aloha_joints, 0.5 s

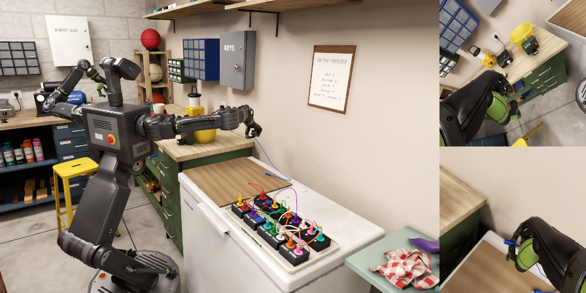R joints 104 60 -110 77 78 -50 49, 613 -425 152, 6 15 -99, 92 -39 0, 1, tips 18 34 106, 19 55 108, 7 45 62, -11 43 56, -22 42 51. L joints 115 93 -62 112 114 -102 0, 296 397 373, 0 2 -100, -87 49 1, 11, tips 18 -28 106, 17 -66 108, 6 -43 74, -10 -40 66, -21 -39 59. Torso joints 429. Base. Camera -858 -1055 686, 81 47 -34, 50 -87 0
[2.009, 1.621, -1.089, 1.957, 1.984, -1.773, -0.004, 0.12, 0.018, -0.028, 0.106, 0.017, -0.066, 0.108, 0.006, -0.043, 0.074, -0.010, -0.040, 0.066, -0.021, -0.039, 0.059, 1.807, 1.052, -1.913, 1.344, 1.364, -0.881, 0.860, 0.01, 0.018, 0.034, 0.106, 0.019, 0.055, 0.108, 0.007, 0.045, 0.062, -0.011, 0.043, 0.056, -0.022, 0.042, 0.051, 0.429, 0.000, 0.000, 0.000]

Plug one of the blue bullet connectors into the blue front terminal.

[2.011, 1.620, -1.088, 1.959, 1.985, -1.773, -0.001, 0.12, 0.017, -0.028, 0.106, 0.017, -0.066, 0.108, 0.006, -0.043, 0.075, -0.010, -0.040, 0.066, -0.022, -0.039, 0.059, 1.806, 1.055, -1.912, 1.344, 1.365, -0.879, 0.859, 0.00, 0.018, 0.041, 0.103, 0.021, 0.048, 0.103, 0.007, 0.045, 0.063, -0.011, 0.043, 0.056, -0.022, 0.042, 0.051, 0.429, -0.002, -0.006, -0.063]
